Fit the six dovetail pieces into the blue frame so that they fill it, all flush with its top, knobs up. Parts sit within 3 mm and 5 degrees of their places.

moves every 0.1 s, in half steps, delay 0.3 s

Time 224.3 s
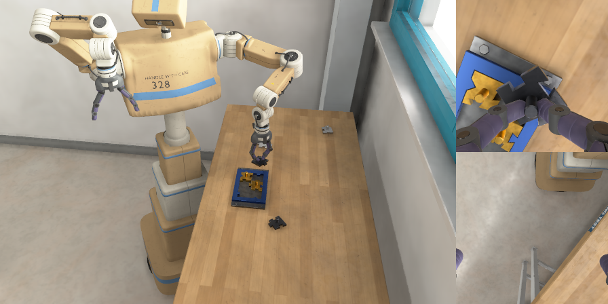C539 R401691540500600500593500537126t500426646i500574647e351622565 L531776575500600501590500543006t500511645i500489646e559683610

L456500419498460499500e416498440
L461504428496460498500
L471518449498466499500
L481530466497474501500
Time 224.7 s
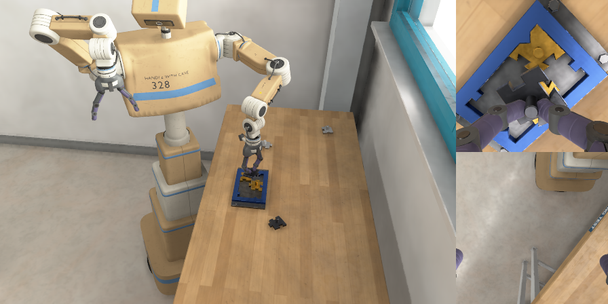C539 R401691540500600500593500537126t500426646i500574647e351622565 L521776556500600501575499567006t500511645i500489646e542683596

L493538483497482501500
L498536495
L501526503498498499500
L500512504
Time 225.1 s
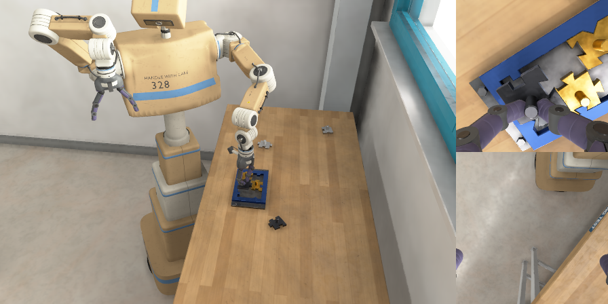C539 R401691540500600500593500537126t500426646i500574647e351622565 L516781545499600501558500582006t500511645i500489646e531688591

L502502505
hold
hold
L501496503
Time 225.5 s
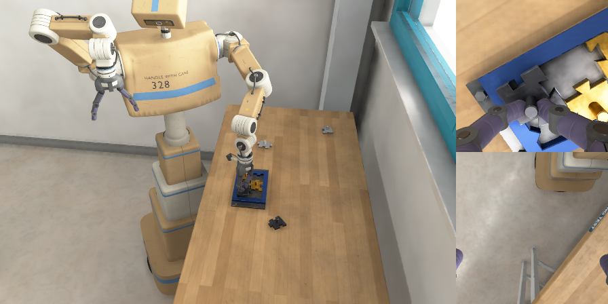C539 R401691540500600500593500537126t500426646i500574647e351622565 L516787545500600500556500583006t500511645i500489646e530691590

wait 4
L502496505
L504496506
hold
hold
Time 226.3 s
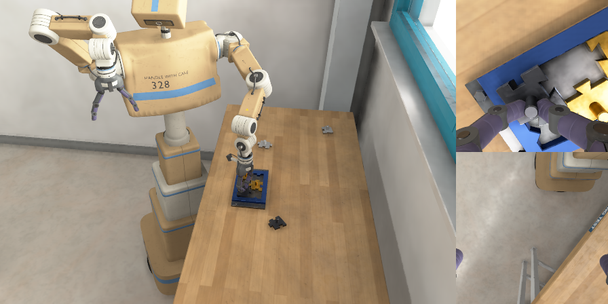C539 R401691540500600500593500537126t500426646i500574647e351622565 L516787545500600500556500583006t500511645i500489646e530691591

hold
L500498504500506500500
L501500503500510500500
hold
L501498503
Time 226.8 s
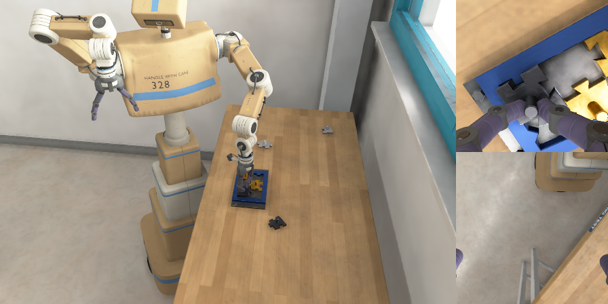C539 R401691540500600500593500537126t500426646i500574647e351622565 L516787545500600500556500583006t500511645i500489646e530691591

L500500504
hold
L500502504
L501502503
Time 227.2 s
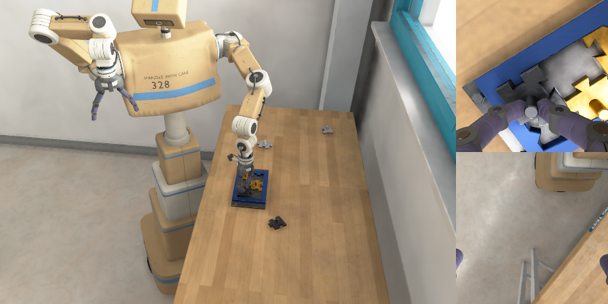C539 R401691540500600500593500537126t500426646i500574647e351622565 L516787545500600500560500580006t500511645i500489646e530692591

L501506503
L500506504
L498506504500502500500
L498504504
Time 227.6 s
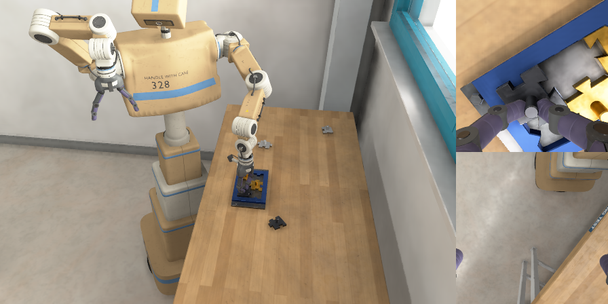C539 R401691540500600500593500537126t500426646i500574647e351622565 L516789545500600500560500580006t500511645i500489646e529693590

hold
hold
hold
Lt500489495i500518492
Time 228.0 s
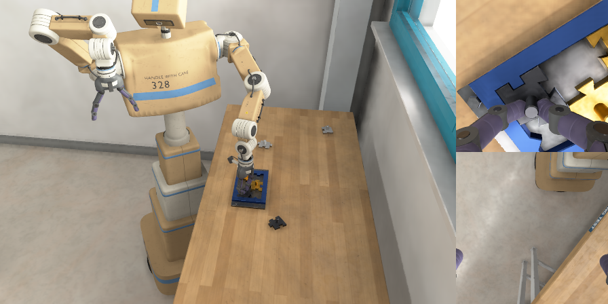C539 R401691540500600500593500537126t500426646i500574647e351622565 L516791545500600500560500580006t500511645i500489645e528694590

Lt500499500i500501500
Lt500502500i500498500
Lt500504500i500496500
Lt500505500i500495500
Lt500505500i500494500
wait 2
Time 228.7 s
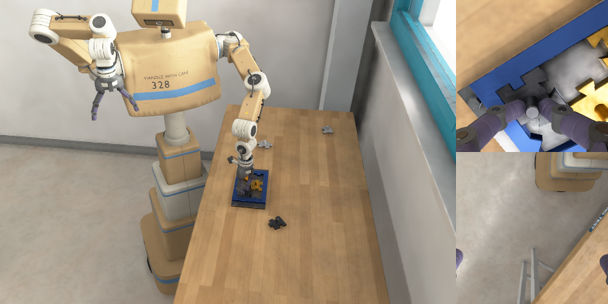C539 R401691540500600500593500537126t500426646i500574647e351622565 L516790545500600500560500580013t500515646i500486646e528694590

hold
hold
L502490505t500501500i500499500
L502480505
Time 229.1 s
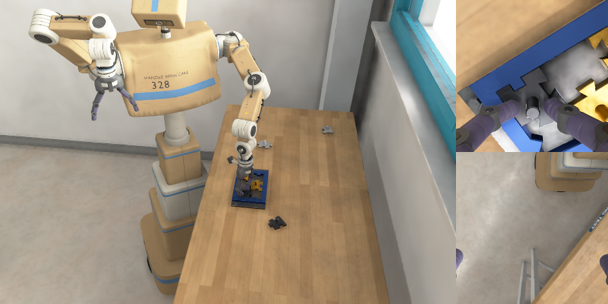C539 R401691540500600500593500537126t500426646i500574647e351622565 L516791545500600500560500580022t500520646i500481646e528694590

L504458506t500501500
L508442511
L518438522
L531448537
L548468556
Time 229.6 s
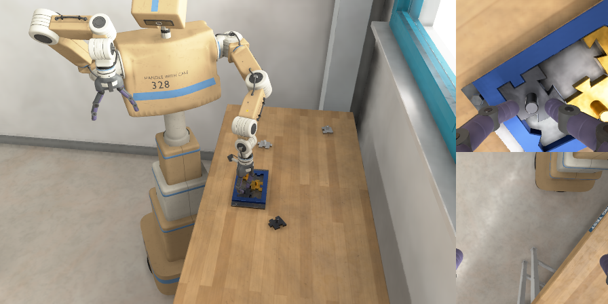C539 R401691540500600500593500537126t500426646i500574647e351622565 L516785545500600500560500580024t500520646i500480646e532689591

L564484570e579484549
L571496578e579488558
L576498583502502501500
L579498586
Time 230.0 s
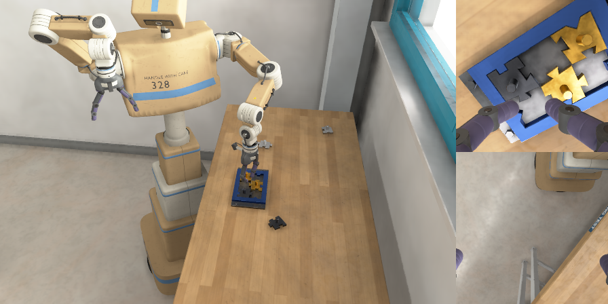C539 R401691540500600501593500537126t500426646i500574647e351622565 L524776553500600500560500580024t500521646i500480646e547684599

L579498586
L579498586
L577498585500502500500
L579496586
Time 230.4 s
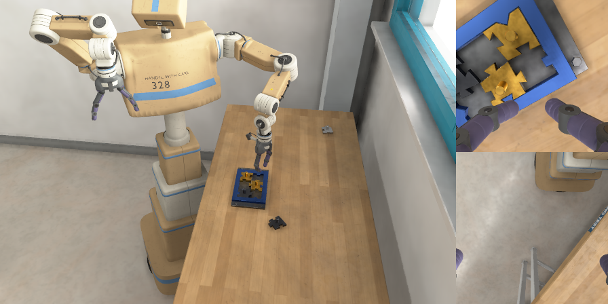C539 R401691540500600501593500537126t500426646i500574647e351622565 L540776570500600500561500579024t500521646i500480646e563682615

L576496583e537492586
L578498584e529488589
L576498583
L577498585
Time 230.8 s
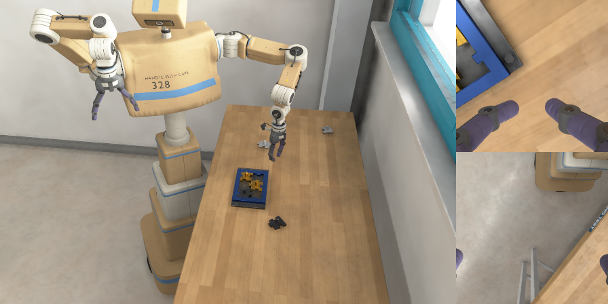C539 R401691540500600500593500537126t500426646i500574647e351622565 L556776587500600499562501579024t500521646i500480646e573681635

L576498587
L577496585501502498500
L578496584
L576496583
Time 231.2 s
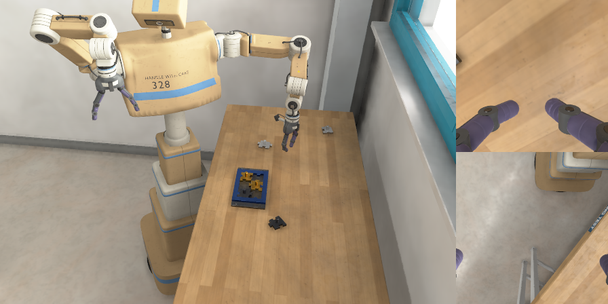C539 R401691540500600500593500537126t500426646i500574647e351622565 L571777604499600500562501579024t500521646i500480646e576681653

L578496584
L577496585
L577498585
L577498585
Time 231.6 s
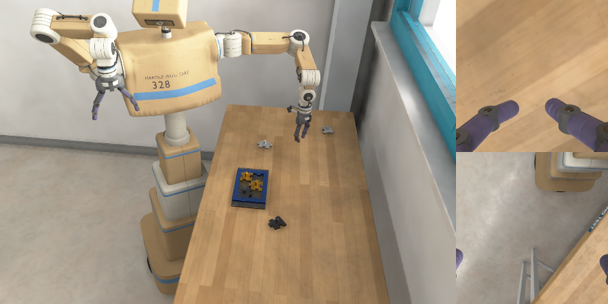C539 R401691541500600500593500537126t500426646i500574647e351622564 L588776621500600500562500578024t500521646i500480646e575681669

L576498583501502498500
L576498583
L576498583
L569502577
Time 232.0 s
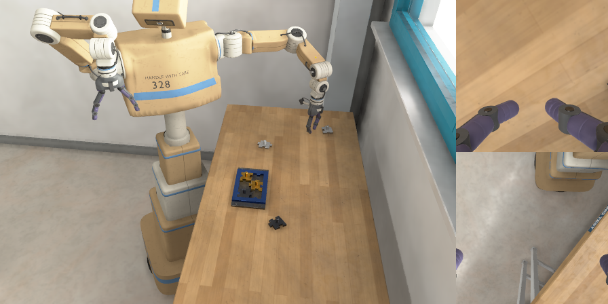C539 R401691541500600500593500537126t500426646i500574647e351622564 L604777639499600500562501578024t500521646i500480646e574682676

L565508573
L554510559501502498500
L537508542
L521504526
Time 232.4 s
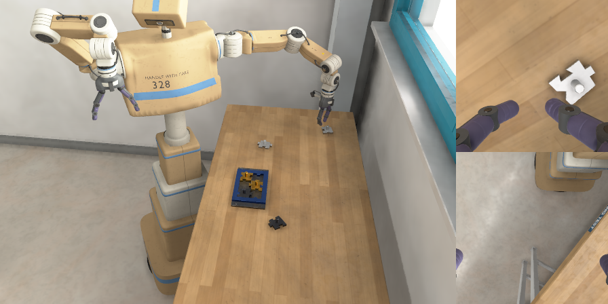C539 R401691541500600500593500537126t500426646i500574647e351622564 L619777655499600499563501578024t500521646i500480646e575683673

L509500513
hold
hold
hold
